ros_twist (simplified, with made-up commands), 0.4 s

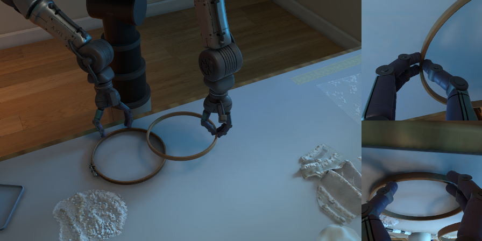R 322 137 19, 22 26 -94, -81 59 -2, 50, tips 0 -31 96, 8 30 97, -8 30 97. L 294 366 56, 4 3 -100, 31 -95 -2, 0, tips 0 5 95, 8 -5 96, -8 -5 96. Camera 880 485 625, -70 -24 -67, -33 95 0

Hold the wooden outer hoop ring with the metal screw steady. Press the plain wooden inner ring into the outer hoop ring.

right_twist: {linear: {x: 0.000, y: 0.000, z: 0.000}, angular: {x: 0.00, y: 0.00, z: 0.00}}
right_gripper: {position: 0.050}
right_thumb: {thumb_x: 0.000, thumb_y: 0.000, thumb_z: 0.000}
right_index: {index_x: 0.000, index_y: 0.000, index_z: 0.000}
right_middle: {middle_x: 0.000, middle_y: 0.000, middle_z: 0.000}
left_twist: {linear: {x: 0.124, y: -0.163, z: 0.006}, angular: {x: 0.10, y: -0.12, z: 0.02}}
left_gripper: {position: 0.000}
left_thumb: {thumb_x: 0.000, thumb_y: 0.000, thumb_z: 0.000}
left_index: {index_x: 0.000, index_y: 0.000, index_z: 0.000}
left_middle: {middle_x: 0.000, middle_y: 0.000, middle_z: 0.000}
